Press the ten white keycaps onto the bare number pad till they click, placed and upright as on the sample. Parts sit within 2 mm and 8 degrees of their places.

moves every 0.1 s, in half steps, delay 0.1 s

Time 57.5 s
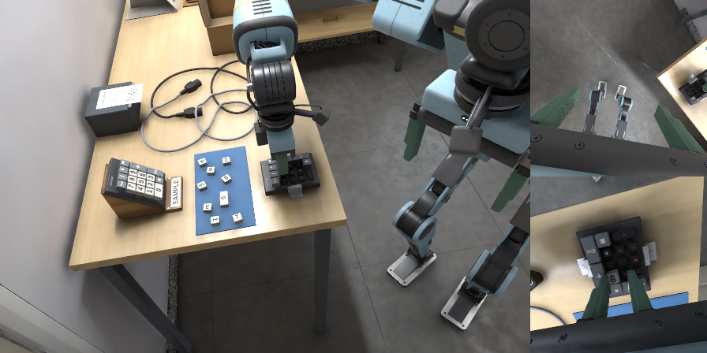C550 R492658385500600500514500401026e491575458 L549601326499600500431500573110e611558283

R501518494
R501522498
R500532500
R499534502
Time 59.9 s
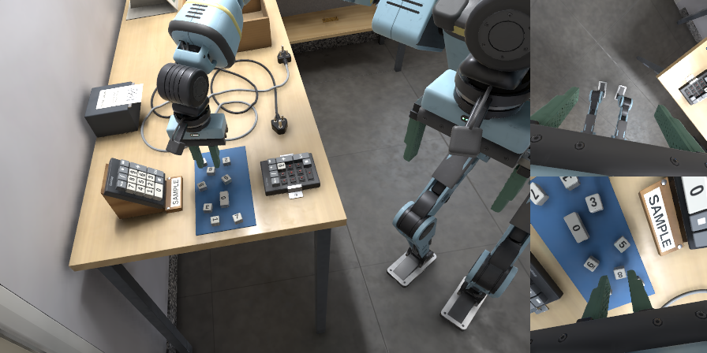C550 R451659390499600501400499506026e489576452 L549601326499600500431500573110e611558283

hold
R501504503
R499520502
R498534503500498500500
R499526502
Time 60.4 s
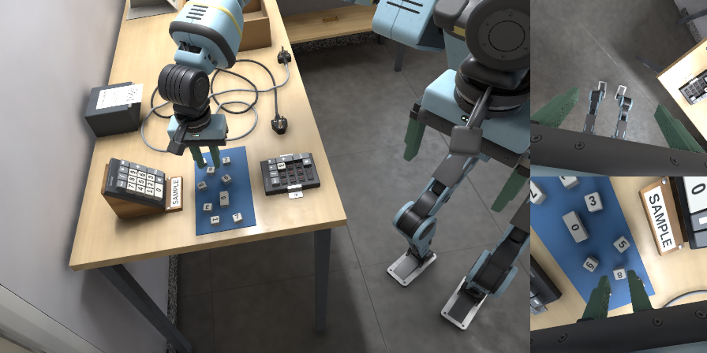C550 R451662391499600501400499505026e489578452 L549601326499600500431500573110e611558283

hold
hold
hold
R498500499500500500474
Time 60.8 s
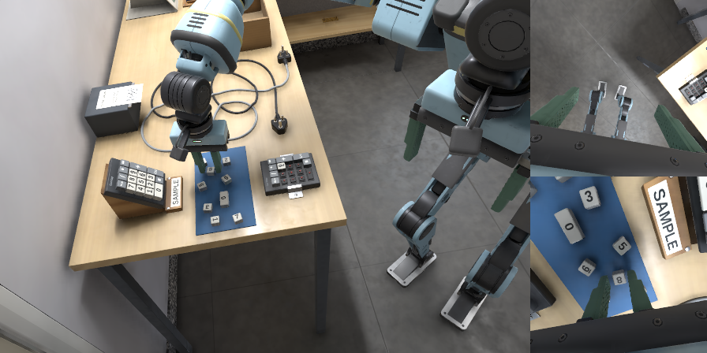C550 R451664391499600500400499505026e489578452 L549601326499600500431500573110e611558283

hold
R500500500
hold
R502488501500498500500
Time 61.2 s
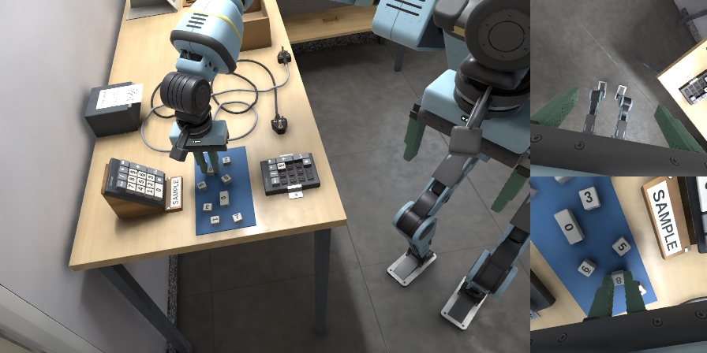C550 R451664391499600500400499505016e489578452 L549601326499600500431500573110e611558283

R505468499
R519454495500482500500
R539452493501458498500
R557464489501432498500
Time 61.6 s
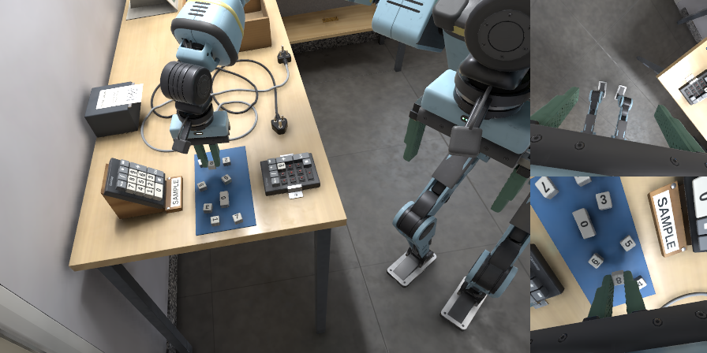C550 R455656390499600500401499490016e490575455 L549601326499600500431500573110e611558283

R571484486500410500500
R579498484500396500500e503506515
R580500482501394498500
R579502484501394498500
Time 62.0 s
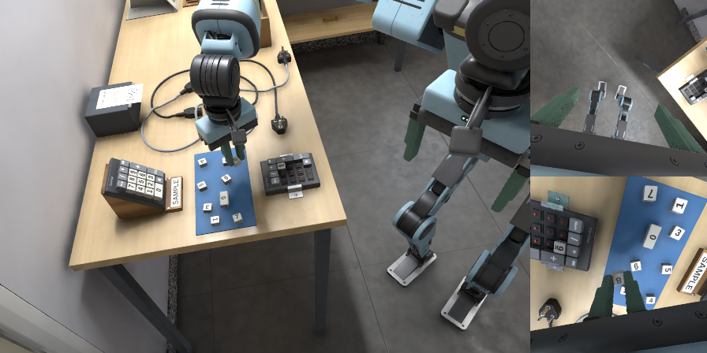C550 R471654387499600501432500426016e491574458 L549601326499600500431500573110e611558283

R582502483498392499500
R576504484498402499500
R569506485501416498500
R554510487501440498500
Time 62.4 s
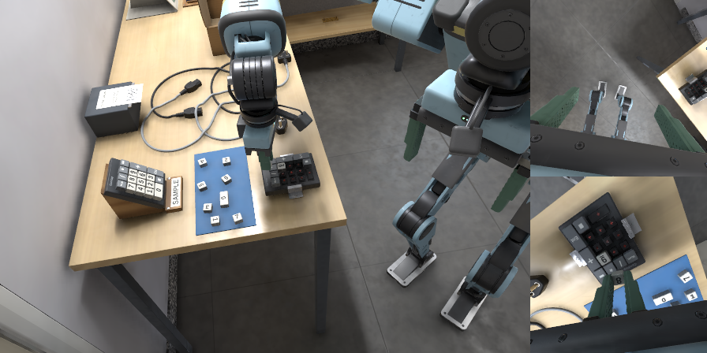C550 R486654384499600500491500400016e491574457 L549601326499600500431500573110e611558283

R535512492500468500500
R515508497500488500500
R505504499500496500500
hold
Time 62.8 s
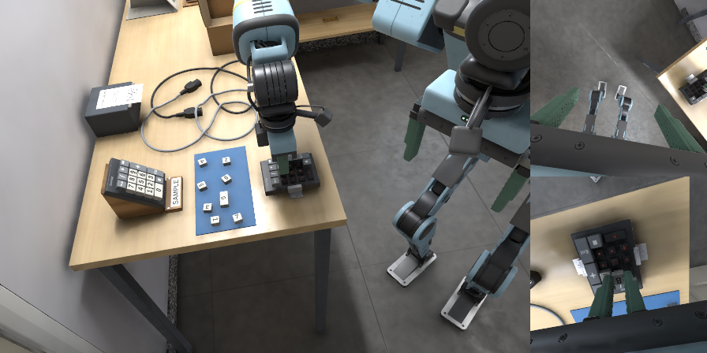C550 R493656382499600500514500401016e490573454 L549601326499600500431500573110e611558283

R500500500
hold
R500504500
R500514500
R499518502
R496514502
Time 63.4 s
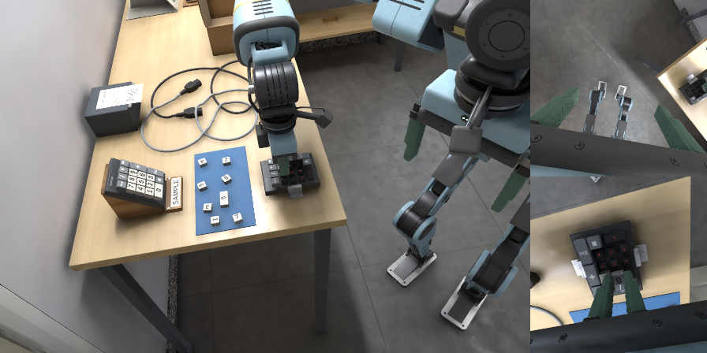C550 R493657382499600500514500401016e490574454 L549601326499600500431500573110e611558283

R495508504
R498506503
R500504500
hold
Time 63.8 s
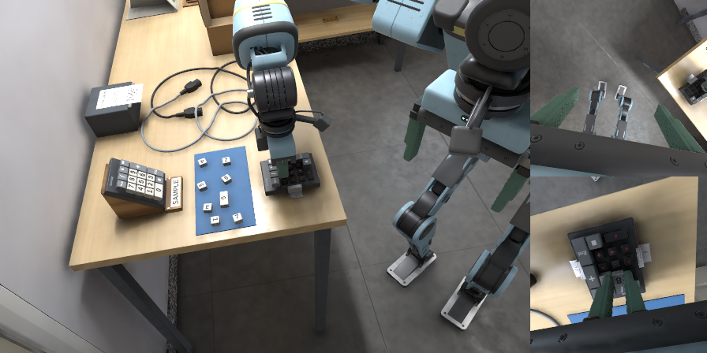C550 R492660383500600500514500401016e490575454 L549601326499600500431500573110e611558283

hold
hold
R500500500500500500510
hold
hold
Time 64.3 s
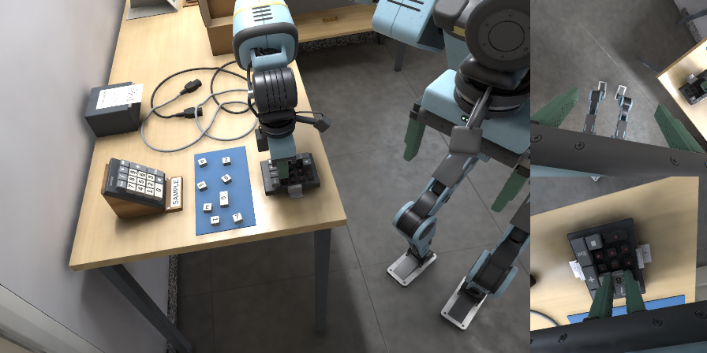C550 R492660383499600500514500401023e490574454 L549601326499600500431500573110e611558283

hold
R499496497
R501490494
R504490486
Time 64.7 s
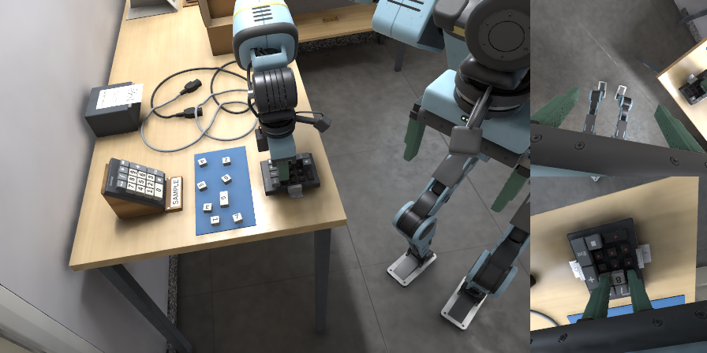C550 R492659382499600500514500401026e490574454 L549601326499600500431500573110e611558283

R505498480e495504481
R504508481e494506483
R501514491
R499518497
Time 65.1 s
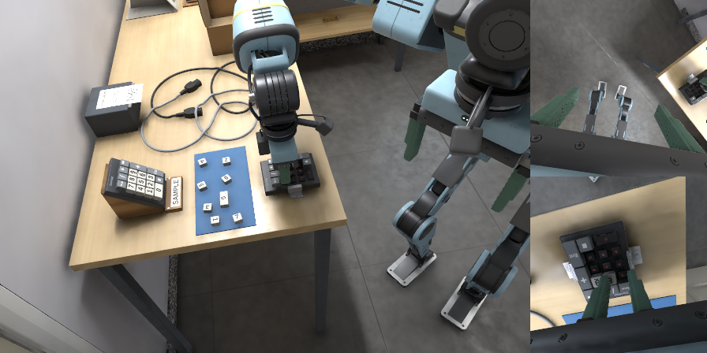C550 R493659379500600500514500401026e489574451 L549601326499600500431500573110e611558283

R500524500
R499530502
hold
R499528502
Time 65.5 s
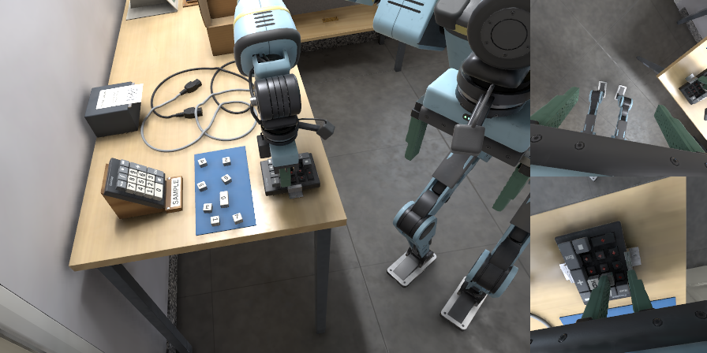C550 R493660378499600501514501401027e489574449 L549601327499600500431500573110e611558283

hold
hold
R499504502
R498482499497504498500
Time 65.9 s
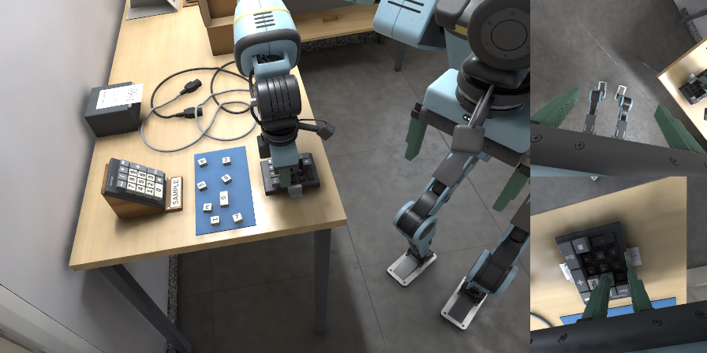C550 R493660378499600501514502401027e489574449 L549601327499600500431500573110e611558283

R486470487497524498500
R471468474497550501500
R454482459500578500500
R440494449500598500500
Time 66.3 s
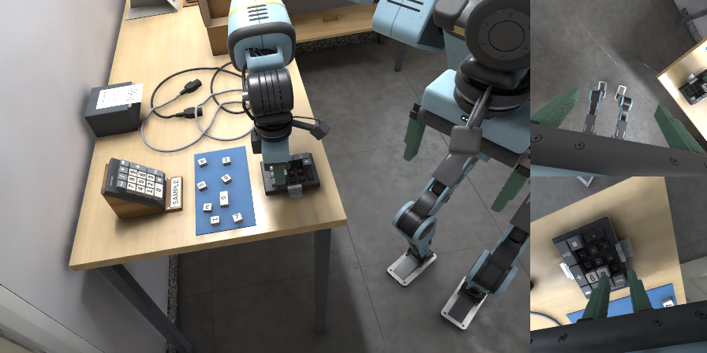C550 R490656376500600500495500400026e489572448 L549601326499600500431500573110e611558283

R433500445500608500500e496498442
R434500446499606502500e497504438
R441508450499592502500
R451516457499574502500e496520451
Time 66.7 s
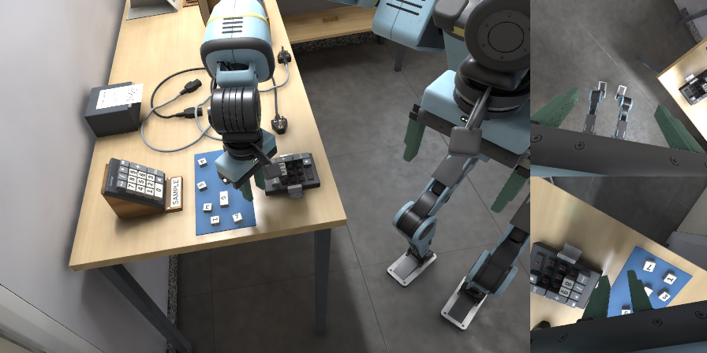C550 R475655363500600500422500438026e489572432 L549601326499600500431500573110e611558283

R465522473500546500500e494530471
R480520483500522500500e494528483
R491512492e498512492
hold
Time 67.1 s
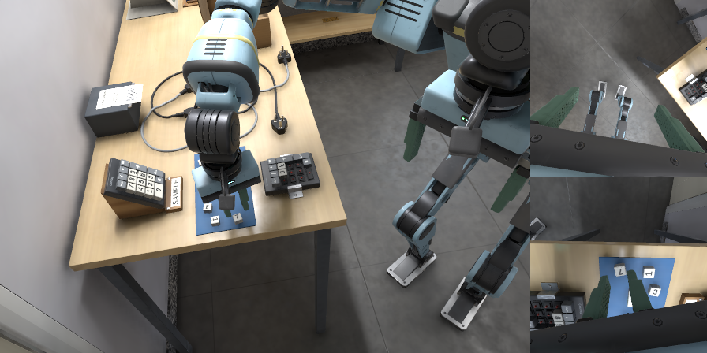C550 R469659358500600501407500463026e488576428 L549601326499600500431500573110e611558283

hold
hold
R499518502
R500534500
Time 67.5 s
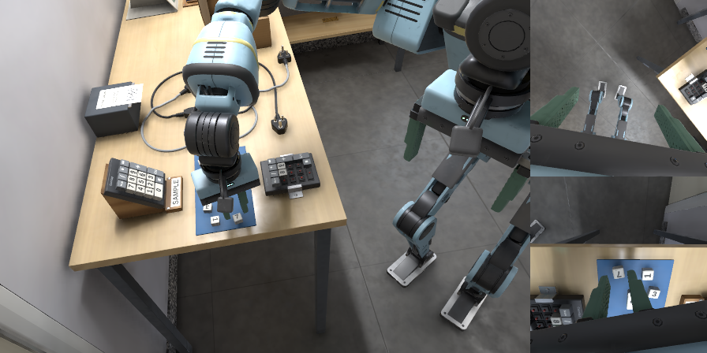C550 R468660357500600500407500463026e488577427 L549601326499600500431500573110e611558283

R500528500
hold
hold
hold
